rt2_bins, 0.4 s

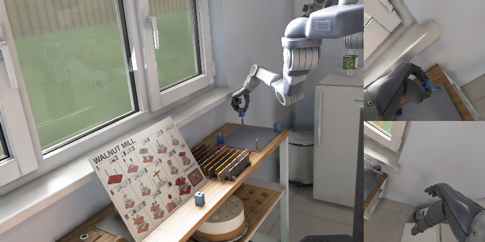R 460 -375 421, 0 0 -100, 100 0 0, 96, tips 15 -12 123, 21 106 124, 4 106 125, -13 107 122, -28 104 102. L 618 -82 107, -1 0 -100, -97 -25 1, 21, tips 16 -29 124, 23 -65 125, 6 -64 125, -10 -42 56, -22 -41 51. Base. Camera -590 1290 706, 74 -59 -33, -65 -75 -10

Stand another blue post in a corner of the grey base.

0 128 128 128 128 128 128 0 128 128 128 128 128 128 128 128 128 128 128 128 128 128 128 130 123 128 128 127 126 237 128 128 128 128 128 128 128 128 128 128 128 128 128 128 128 128 128 128
